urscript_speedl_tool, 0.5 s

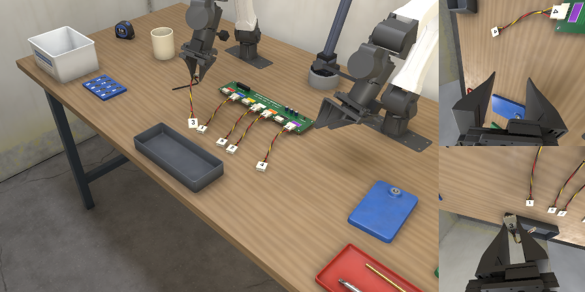R -80 584 1026, -32 92 -24, 91 22 -36, 21. L 234 610 822, -43 88 -22, 68 47 56, 63. Camera 723, -2 63 78, 100 3 0

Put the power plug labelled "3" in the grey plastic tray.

speedl(in_tool([-0.123, -0.014, 0.033, 0.15, -0.24, -0.62]), a=5) # right
rq_move(216) # right
speedl(in_tool([0.062, 0.019, 0.015, -0.15, 0.07, 0.71]), a=5) # left
rq_move(72) # left
